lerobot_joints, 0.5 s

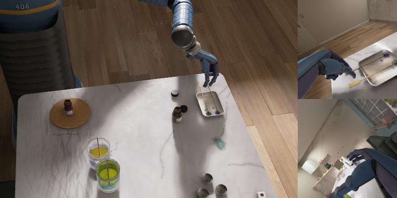R joints 61 43 -37 122 24 -41 134, 766 -92 356, 38 92 9, 92 -39 1, 116, tips 15 -27 139, 23 111 142, 6 111 142, -11 111 137. L joints -10 64 29 121 30 -98 106, 549 726 24, 38 0 -93, 2 -100 0, 0, tips 16 -32 144, 15 -54 142, 6 -35 78, -9 -33 64. Torso joints 218. Camera 1699 231 1243, -66 14 -73, 19 98 2
{"right_j1.pos": 61.0, "right_j2.pos": 43.4, "right_j3.pos": -36.9, "right_j4.pos": 122.4, "right_j5.pos": 24.2, "right_j6.pos": -41.4, "right_j7.pos": 134.4, "right_grip.pos": 100, "right_thumb_x.pos": 15.0, "right_thumb_y.pos": -27.0, "right_thumb_z.pos": 138.7, "right_index_x.pos": 23.0, "right_index_y.pos": 110.7, "right_index_z.pos": 142.2, "right_middle_x.pos": 6.1, "right_middle_y.pos": 110.9, "right_middle_z.pos": 142.1, "right_ring_x.pos": -10.6, "right_ring_y.pos": 111.5, "right_ring_z.pos": 137.5, "left_j1.pos": -9.7, "left_j2.pos": 64.1, "left_j3.pos": 29.1, "left_j4.pos": 120.7, "left_j5.pos": 29.9, "left_j6.pos": -97.8, "left_j7.pos": 105.7, "left_grip.pos": 0, "left_thumb_x.pos": 16.3, "left_thumb_y.pos": -32.5, "left_thumb_z.pos": 143.9, "left_index_x.pos": 14.6, "left_index_y.pos": -54.0, "left_index_z.pos": 142.4, "left_middle_x.pos": 6.3, "left_middle_y.pos": -35.2, "left_middle_z.pos": 77.8, "left_ring_x.pos": -9.0, "left_ring_y.pos": -33.0, "left_ring_z.pos": 64.4, "t1.pos": 217.8}

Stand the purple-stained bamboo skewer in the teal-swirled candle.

{"right_j1.pos": 61.1, "right_j2.pos": 43.4, "right_j3.pos": -36.9, "right_j4.pos": 122.4, "right_j5.pos": 24.2, "right_j6.pos": -41.4, "right_j7.pos": 134.4, "right_grip.pos": 100, "right_thumb_x.pos": 15.0, "right_thumb_y.pos": -27.0, "right_thumb_z.pos": 138.7, "right_index_x.pos": 23.1, "right_index_y.pos": 110.7, "right_index_z.pos": 142.2, "right_middle_x.pos": 6.1, "right_middle_y.pos": 110.9, "right_middle_z.pos": 142.1, "right_ring_x.pos": -10.6, "right_ring_y.pos": 111.5, "right_ring_z.pos": 137.5, "left_j1.pos": -7.8, "left_j2.pos": 66.4, "left_j3.pos": 31.8, "left_j4.pos": 121.3, "left_j5.pos": 33.3, "left_j6.pos": -101.4, "left_j7.pos": 104.5, "left_grip.pos": 0, "left_thumb_x.pos": 14.9, "left_thumb_y.pos": -35.8, "left_thumb_z.pos": 143.2, "left_index_x.pos": 16.0, "left_index_y.pos": -48.8, "left_index_z.pos": 140.0, "left_middle_x.pos": 6.4, "left_middle_y.pos": -35.2, "left_middle_z.pos": 74.3, "left_ring_x.pos": -9.0, "left_ring_y.pos": -33.0, "left_ring_z.pos": 64.3, "t1.pos": 217.7}
